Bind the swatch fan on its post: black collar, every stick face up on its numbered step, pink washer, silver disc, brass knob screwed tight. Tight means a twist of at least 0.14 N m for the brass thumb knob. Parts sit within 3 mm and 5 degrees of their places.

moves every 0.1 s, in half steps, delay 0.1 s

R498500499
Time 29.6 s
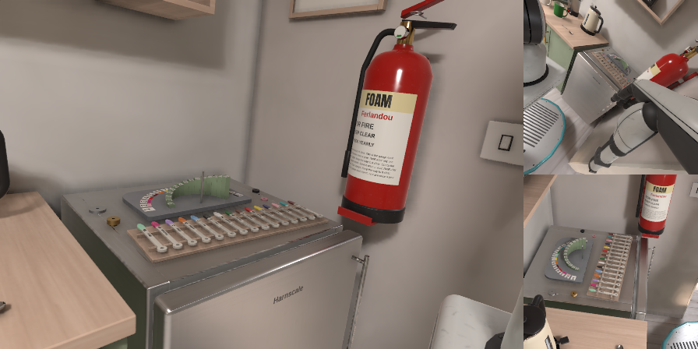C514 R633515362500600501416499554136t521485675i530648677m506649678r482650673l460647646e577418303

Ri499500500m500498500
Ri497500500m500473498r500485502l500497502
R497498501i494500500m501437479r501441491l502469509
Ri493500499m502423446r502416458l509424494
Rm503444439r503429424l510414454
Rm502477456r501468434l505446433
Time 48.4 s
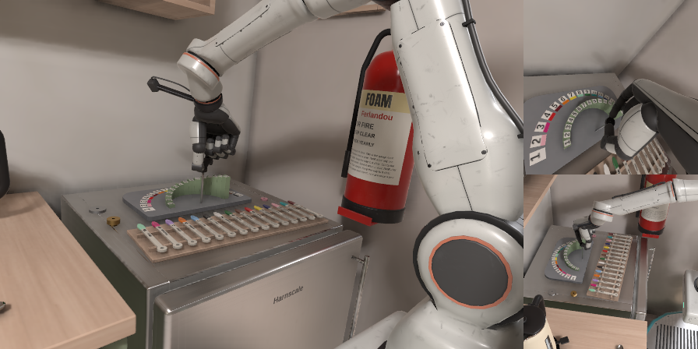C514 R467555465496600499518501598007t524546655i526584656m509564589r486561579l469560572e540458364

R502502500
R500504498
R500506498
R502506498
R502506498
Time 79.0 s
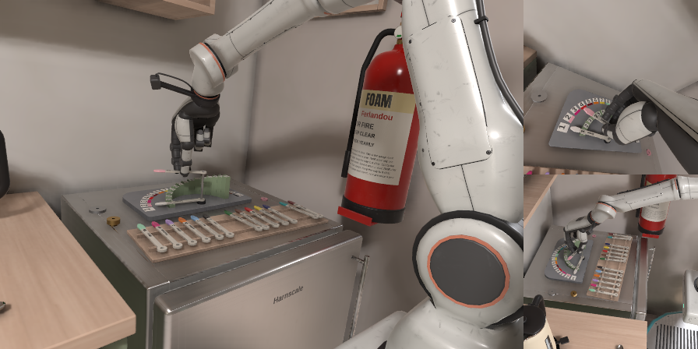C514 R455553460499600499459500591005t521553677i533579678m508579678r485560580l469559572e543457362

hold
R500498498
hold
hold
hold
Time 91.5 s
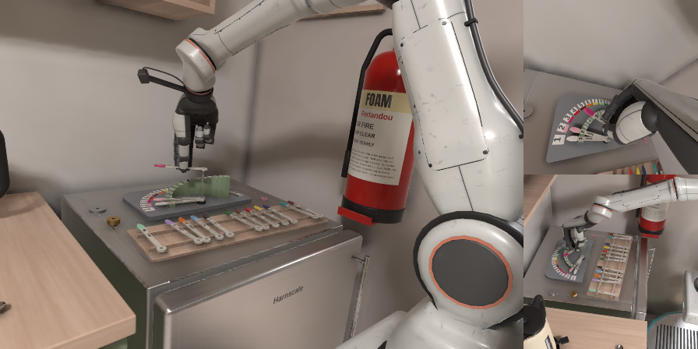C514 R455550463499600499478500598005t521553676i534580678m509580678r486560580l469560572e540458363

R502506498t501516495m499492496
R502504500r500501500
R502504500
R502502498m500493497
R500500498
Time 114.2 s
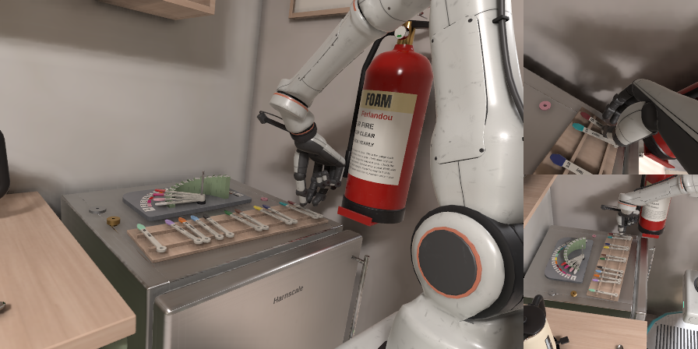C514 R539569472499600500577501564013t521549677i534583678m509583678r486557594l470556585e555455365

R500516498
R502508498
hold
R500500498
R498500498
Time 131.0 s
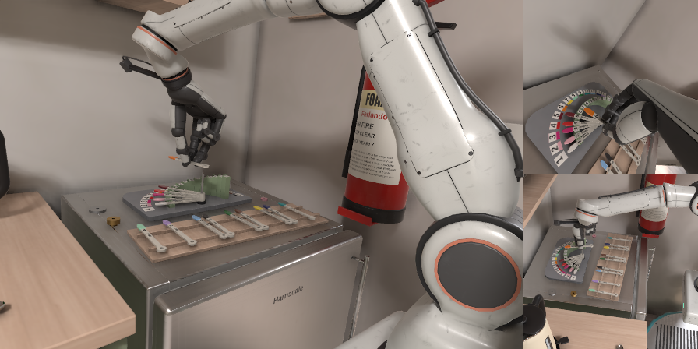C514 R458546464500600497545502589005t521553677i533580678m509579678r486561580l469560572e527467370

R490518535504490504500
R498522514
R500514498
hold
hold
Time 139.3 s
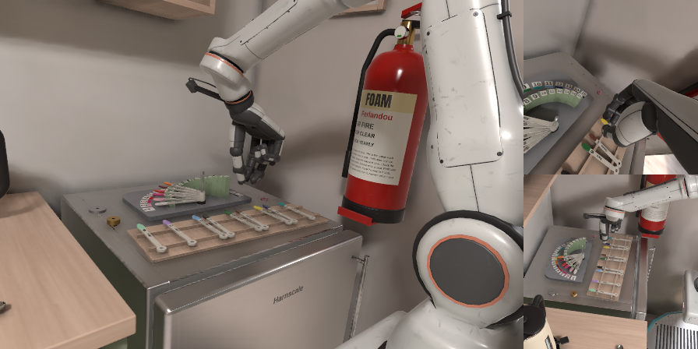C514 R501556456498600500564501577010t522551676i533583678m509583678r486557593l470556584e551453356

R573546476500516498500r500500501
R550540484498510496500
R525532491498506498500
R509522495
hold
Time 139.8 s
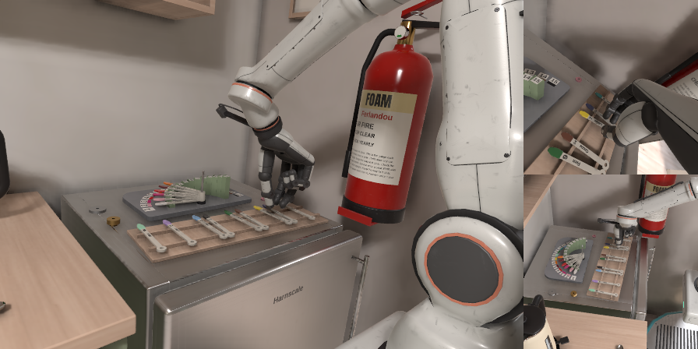C514 R515567452498600500572501569012t521550677i533583678m509583678r486557594l470556584e553452355

hold
hold
hold
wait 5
R502508500500498500500
R502516500
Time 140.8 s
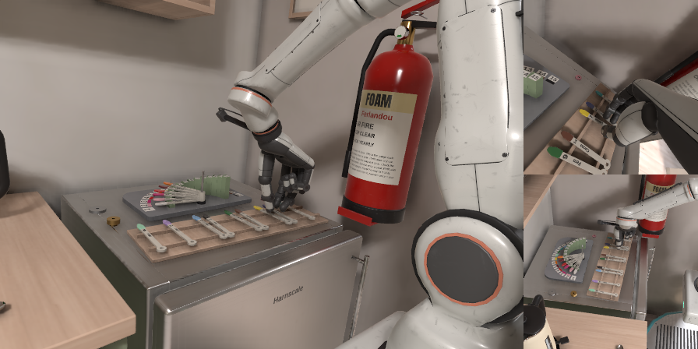C514 R515567452499600500572501569012t521550677i533583678m509583678r486557594l470556584e553453355

R504520500500498498500
R502516500
hold
hold
R504502500
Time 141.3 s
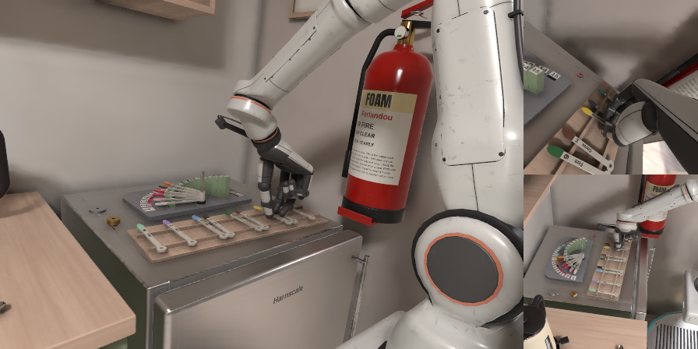C514 R516571452500600500571500570011t521550677i533583678m509582677r486557594l470556584e551453357

R506502503
R507502505m500502502
R507500505
R507500505i501501501m501503502
R507502505m501504502
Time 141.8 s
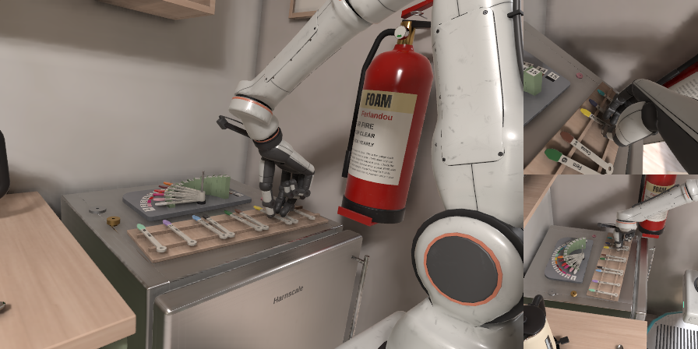C514 R517571453500600500571500570011t521550677i533583678m509582678r486557594l470556584e552453357

R504504500
R498504496
R497508494i499500500m500505502
R498510496
R500510496
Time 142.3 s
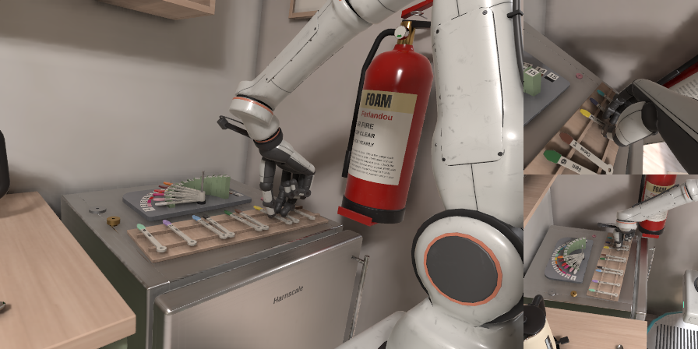C514 R517572453500600500571500570012t521550677i534584678m509582678r486557594l470556584e551453357

R500512496t500503500i500496500m500500501
Rt500505500i500494500m500497501
R502508498t500505500i500494500m500494500
R502502500500500502500t500501499i500493499m500494499
Rt500505499i500497499m500498499
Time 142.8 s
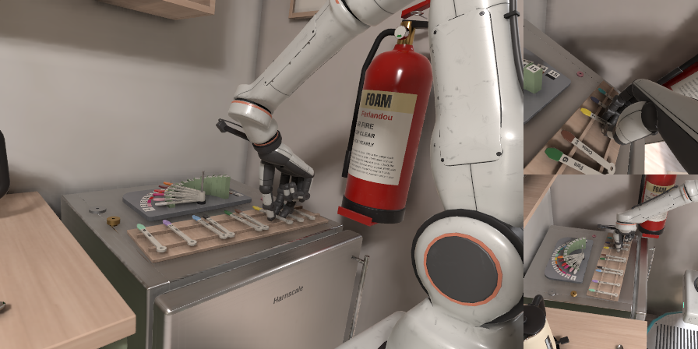C514 R516573453500600500571500570007t521552677i534579679m509580679r486557594l470556584e551453358

Rt501509497i499496498m500497498r500501497l500500498
Rt502515496i499496498m499496497r500500496l501500496
Ri499495498r500500496l501501496
Ri499494498m499494497r500500496l501501496
Rr500500496l501501496
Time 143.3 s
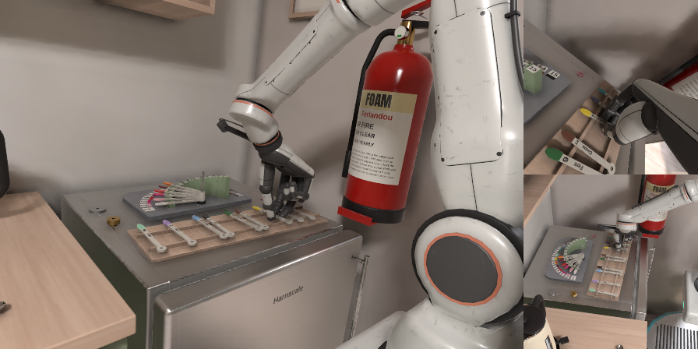C514 R516573453499600500571501570005t521553677i534578678m509580678r486557589l470556580e551453358

Ri498493498r500501496
R502500498r500501496l500501497
R502490498r500501496l500501497
R500474500
R487450505r499501497l500501497
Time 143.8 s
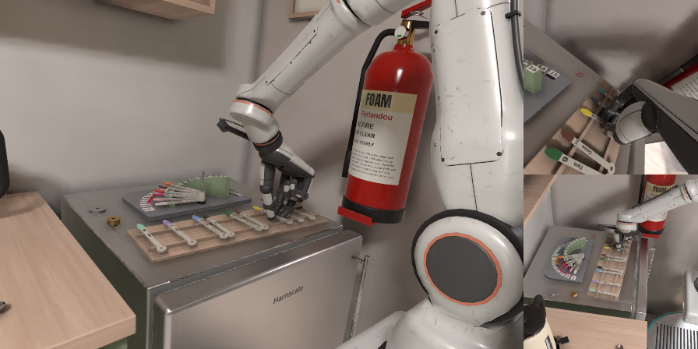C514 R517572453499600500571501570005t521553677i533578679m509580678r486558583l470558575e552453356

R473434509500498500500
R448418518500494500500r499502498l500501498
R427412524500494500500
R410422530500492500500
R399438535498490500500i499493497m500495498r500502499
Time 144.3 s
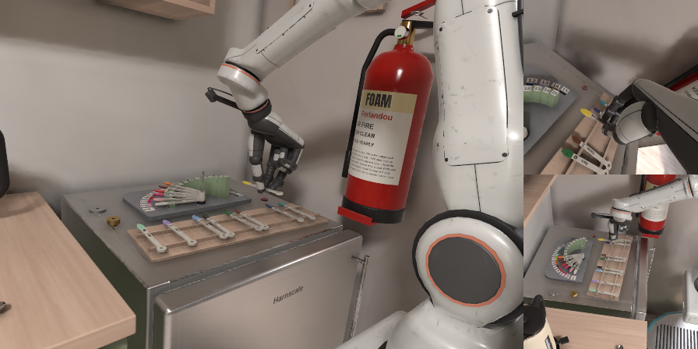C514 R503552457499600500569500573005t521553677i533578679m509580678r486560580l469559572e549454358

R389462537498490502500
R381484540500490502500
R379500540500488502500
R383504539500488502500
R402508533502490504500
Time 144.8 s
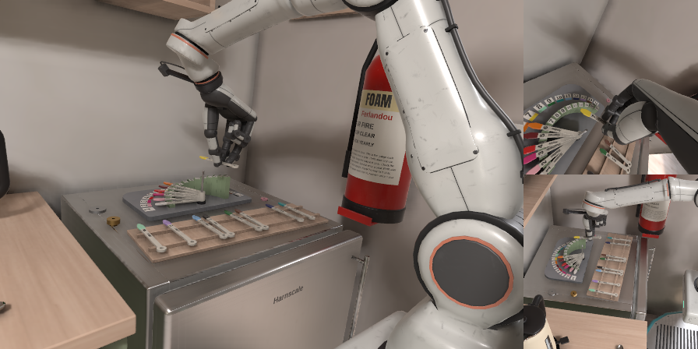C514 R472546467500600499561501579005t521553677i534578678m509580678r486561580l469559572e529466371

R421512525502492504500
R458520515
R485522506
R500514502
hold
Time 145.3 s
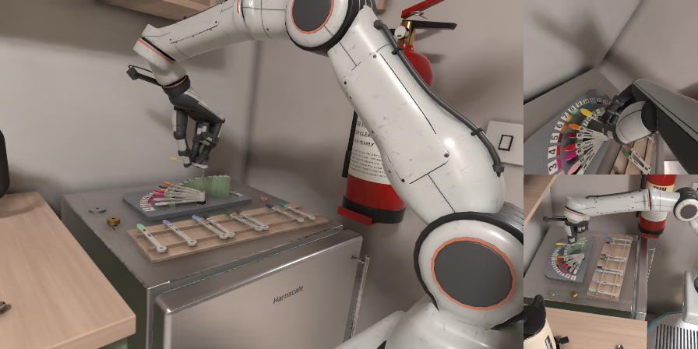C514 R458550472500600499558501582005t521553677i534578678m509580678r486561580l469559572e522473376

hold
hold
hold
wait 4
R502502498500506500500t502516495i498492497m500493497
R502506498500510500500
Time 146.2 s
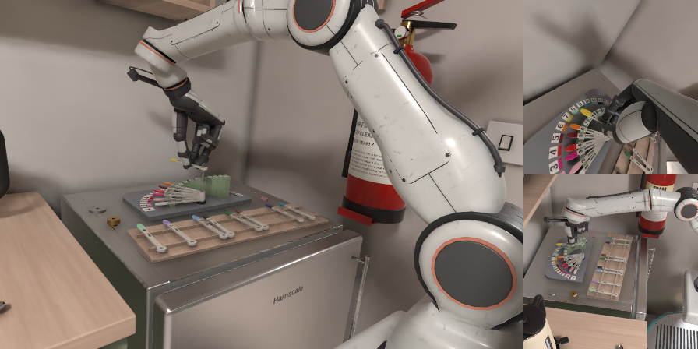C514 R458550472499600499558501581005t521553677i534578678m509580678r486561580l469559572e522473376

R502508500500508500500t502517494
R504504500m499493497
R502502500
hold
R500500500
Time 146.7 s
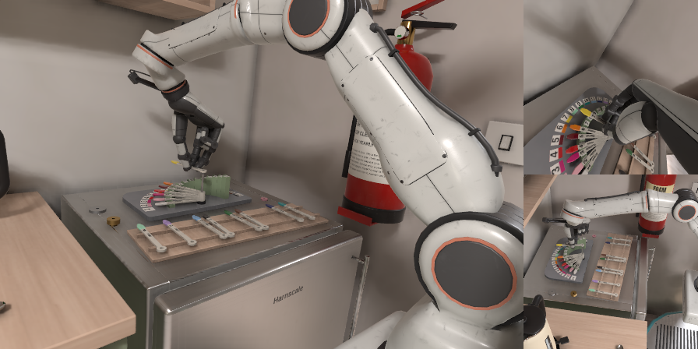C514 R458552472499600499562502578004t521553676i534578678m509580678r486561580l469559572e520474377

R502500500
hold
hold
R500498500
hold
hold
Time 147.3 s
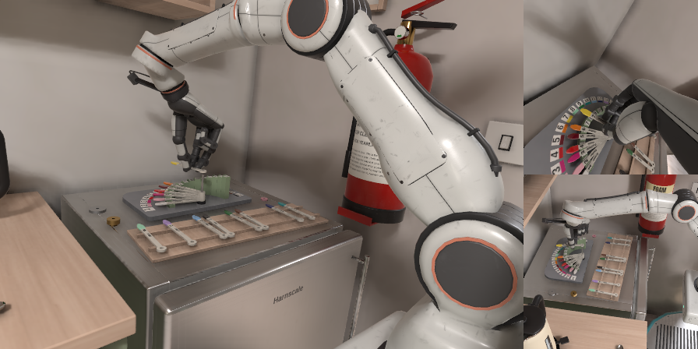C514 R458553472499600499562501578004t521553676i534578678m509580678r486561580l469559572e520474377

R500498502
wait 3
R500498500
hold
hold
R502498498t504516495
R504500496
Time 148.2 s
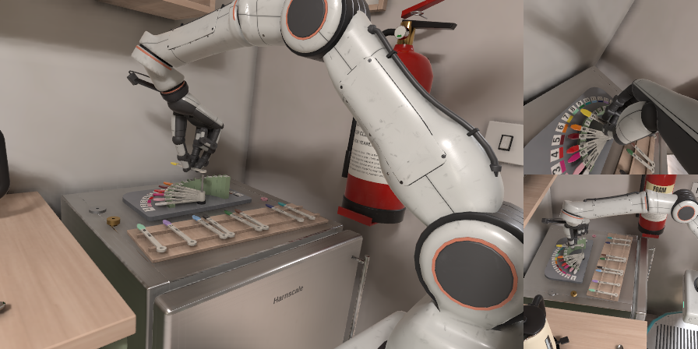C514 R458553472499600499562501578004t521553676i534578678m509580678r486561580l469559572e520474377

R502502498500500500500
R502504498
R502508498
R502510498
R502512500
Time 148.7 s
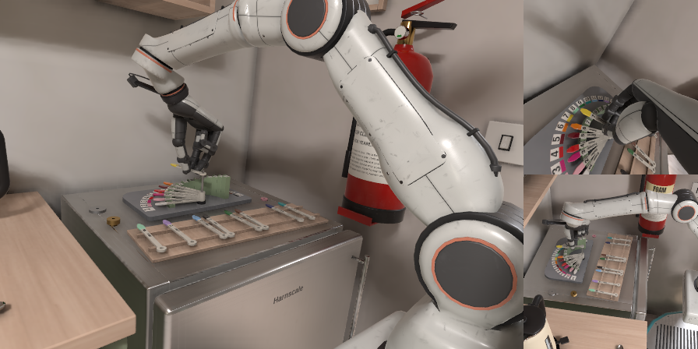C514 R458555472499600499562501578004t521553676i534578678m509580678r486561580l469559572e520475377

R502512500
R502514498
R502514498
R502512498
R502512500
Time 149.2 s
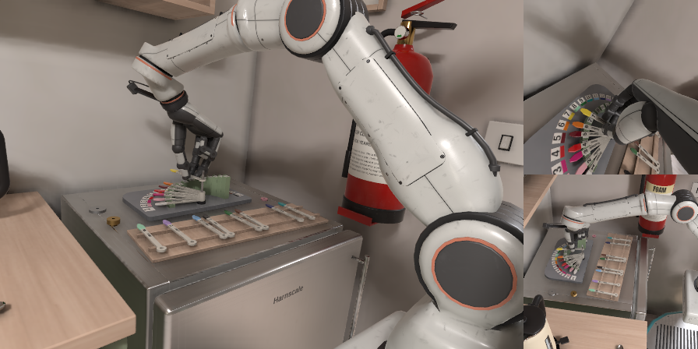C514 R458559472499600499562501578005t521553676i534578678m509580678r486561580l469559572e520475378

R502512500
R502512500
R502512498
R502514498
R502514498
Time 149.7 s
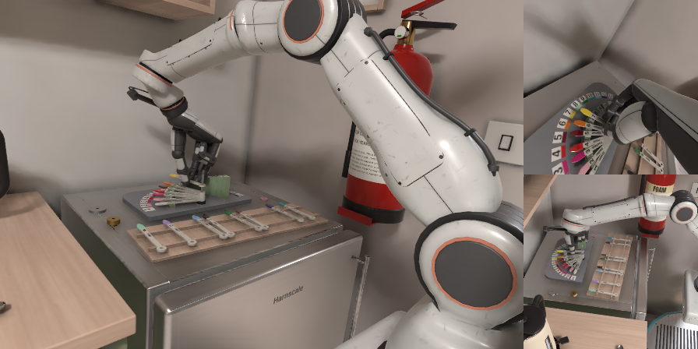C514 R458563472499600499562501578005t521553676i534578678m509580678r486561580l469559572e519476378

R502512498
hold
R502500500
hold
hold
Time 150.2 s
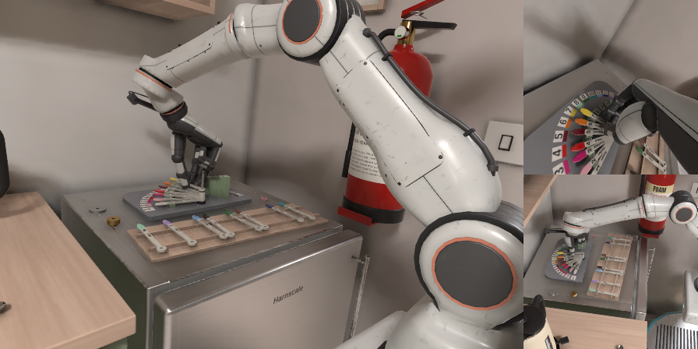C514 R458565472499600499562501578004t521553676i534578678m509580678r486561580l469559572e519476378

Rt502512496i499493498m500495498
Rt501504499i500498499m500498499
Rt500499500i500501500m500501500
Rt500499500m500501500
Rt500498500i499502500m500502500
Rt500498500i500502500m500502500
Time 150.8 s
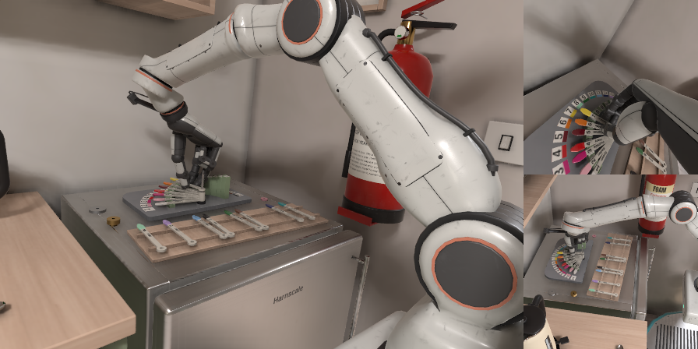C514 R458564472499600499562501578008t521552677i534580678m509582678r486561580l469559572e519476378

Rt500495500i500504500m500504500
hold
Rt500495500m500502500
Rt501497500
hold
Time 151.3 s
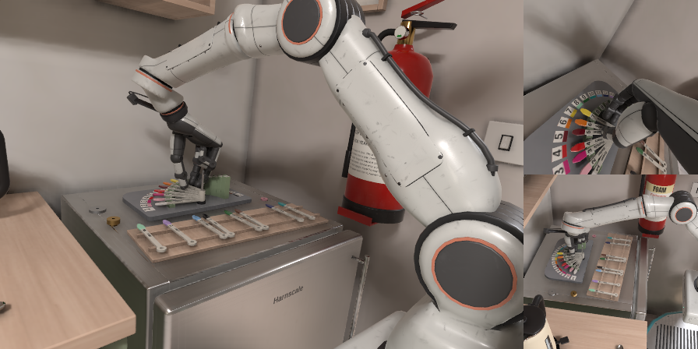C514 R458565472499600499562501578017t521547676i534584678m509586678r486561580l469559572e519476378

Rt500501500r501500500l499500500
R502496498t500502500i500501499r501497504l500498505
Rr500498504
R502494500i500501500r499497509l502498508
R502486500r499498507
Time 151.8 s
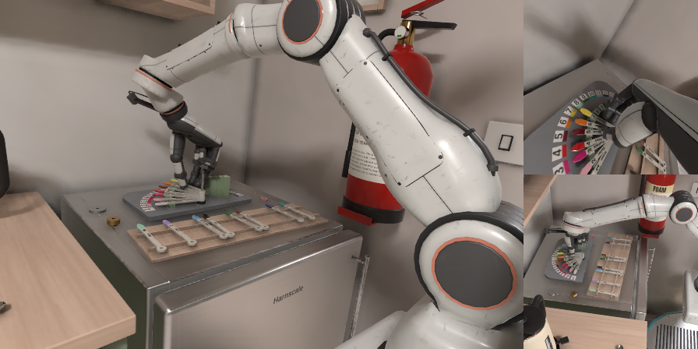C514 R458564472499600499562501578017t522548676i534585678m509586678r486559585l469557578e519476378

R502472500r499500505l500500504
R502448498m500499499r500500503l500500502
R503428492r500500503l500500502
R500422466500504500500r500500503l501500502
R498436433500508500500r500500503l501499502
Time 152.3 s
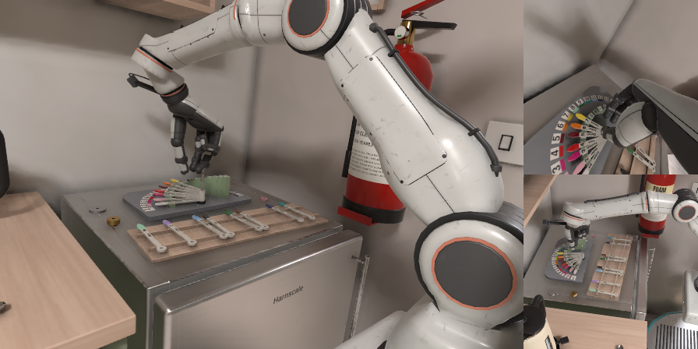C514 R458550469499600499563502578016t522548676i534585678m509585677r486558592l469556583e521473375

R495464401500510500500
R494492378500512498500
R493512370498512498500
R495524371498512498500t500502500i500498500m500499500
R496536377498512498500t500503499i499498499r500500499
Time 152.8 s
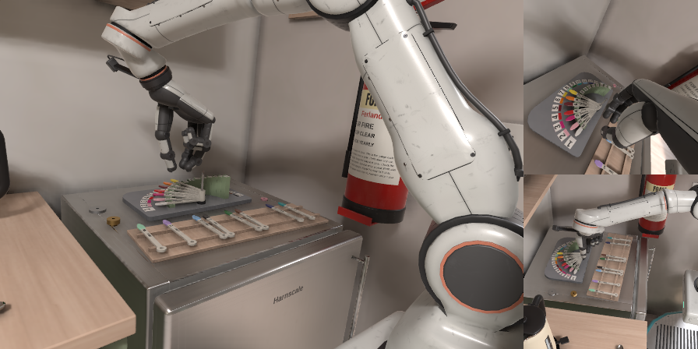C514 R456548438499600501571501571015t522548676i534585678m509585677r486557594l470556584e525464361

R496544379496512498500t500501500i500498500r500499500
R496550383496512498500t500503500i500498500m499499500r500500499
R497550387498512500500t500507498i500496499m499497499r500500496l500501497
R497550403498510500500t499500500i500501500m500500501r500500501l500500501
R498546427496508500500i500501501r500500501l500500501
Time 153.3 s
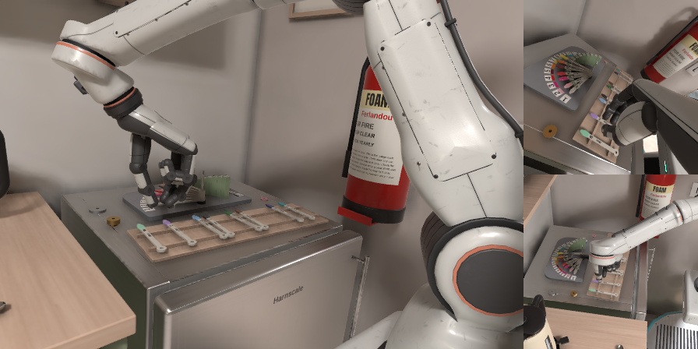C514 R454560408499600501578500563006t522554675i533581677m509582677r486557591l470556583e524462352

R501540458i500502501
R504530484t500498501
R505516495
R502504498
hold
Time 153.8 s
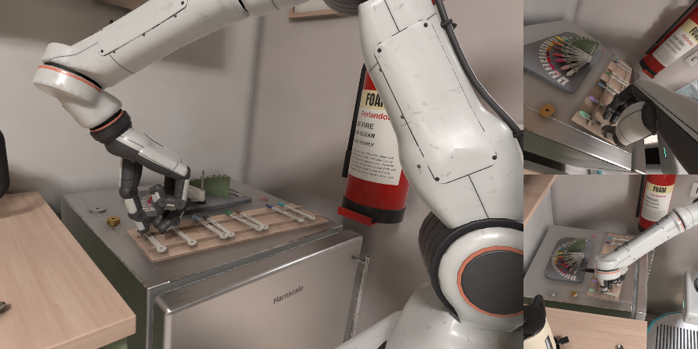C514 R454567403500600499579501561012t521550677i533583678m509584678r486557594l469556585e522463351

hold
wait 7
R504498500
hold
R504498500
hold
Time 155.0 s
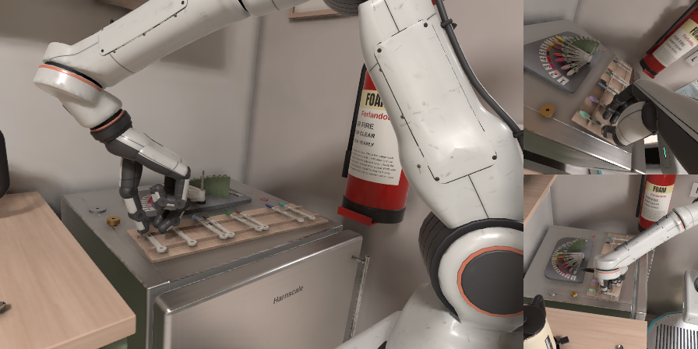C514 R454567403500600499579501561012t521550677i533583678m509584678r486557594l469556585e523463351

hold
R504504500
R504512500
R504518498
R504520498
R504518498
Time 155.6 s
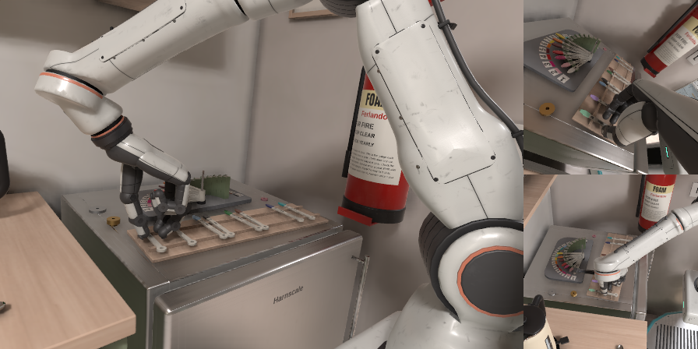C514 R455571403500600499579501561012t521550677i533583678m509584678r486557594l469556585e522463351

R504514500t500503500i500497500m500496500
R502506500t500505500i500494500m500494500
R502502500t500505500m500494500
Rt500501499i500499499m500498499
Rt501506498i499498499m500497498r500500499l501500499
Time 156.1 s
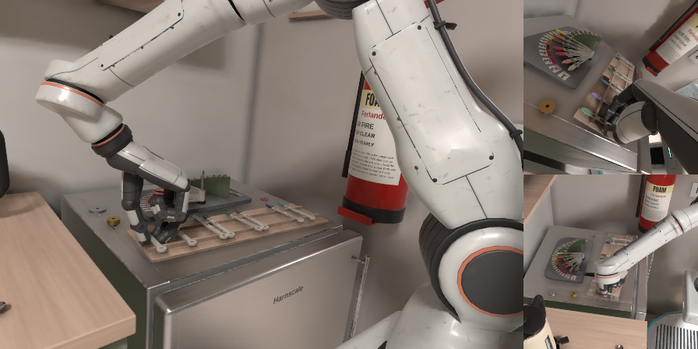C514 R455573403500600499579501561007t521551677i534579679m509580679r486557594l469556585e521464352

Rt501510497i499496498m499495497r500500496l501500496
Rt502513496i499494498m499494497
Rr500500496l501501496
Ri499494498r500500496l501501496
Rr500500496
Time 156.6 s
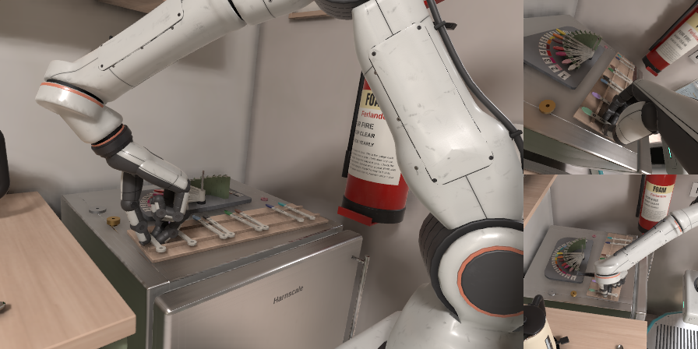C514 R455573403500600499579501561005t521553676i534579678m509579678r486557588l470556579e521464352

Rr500501496l500501497
R504498500r500501496l500501497
R502488500
R502476502r500501496l500501497
R503456512
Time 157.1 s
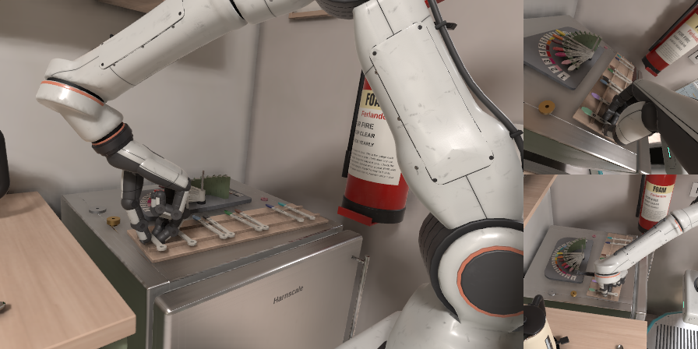C514 R454571403500600499579501561005t521553676i534579678m509579678r486558583l470558575e522463351

R505442527
R508430553500498500500t501512497r499502498l500501499
R509426580
R509426594500496500500
R510432602
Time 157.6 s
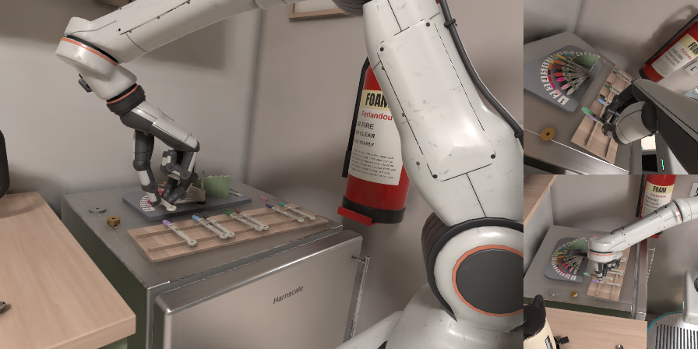C514 R456553419499600499578501563005t521553677i534579678m509579678r486560580l469559573e525462355

R512450608502496500500
R511468616502496500500
R512486622502496500500
R512498624502496500500
R512502618502496502500
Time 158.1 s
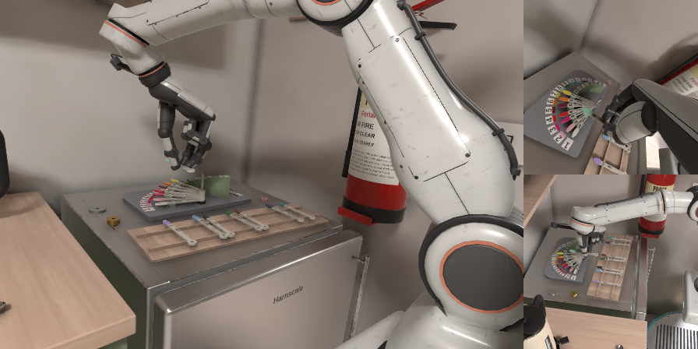C514 R458545451500600498575501566005t521553677i534579678m509579678r486560580l469559573e521469368

R511502616504496502500
R510508600504496502500
R507516575
R505520541504498502500
R502520514
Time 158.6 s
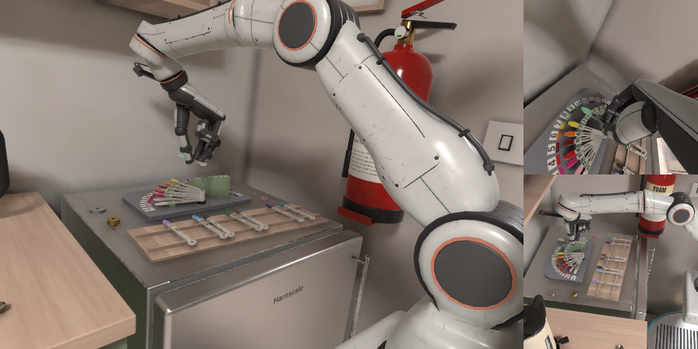C514 R460549474499600498573502568005t521553677i534579678m509579678r486560580l469559573e518479381

R500512500
hold
hold
hold
hold
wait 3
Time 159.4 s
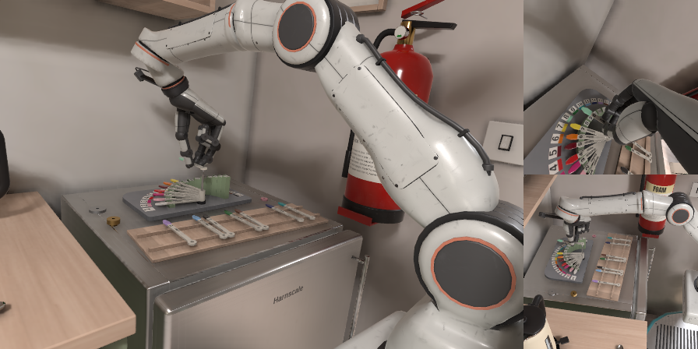C514 R459550474499600499573502568005t521553677i534579678m509579678r486560580l469559573e518478380

hold
R502502498500498500500t501515495i498493498r500501499
R500506498
R502506500m500494497
R502506500t501515495i499492497m500493497
hold
R500502498
